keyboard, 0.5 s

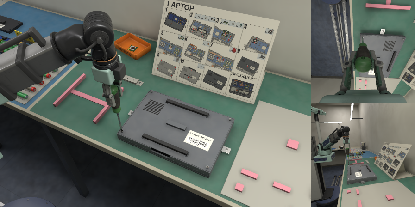R -157 619 596, 0 100 0, 40 0 92, 31. Base. Camera 820, -4 74 67, 100 6 0

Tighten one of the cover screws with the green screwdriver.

> s3 e64 x9
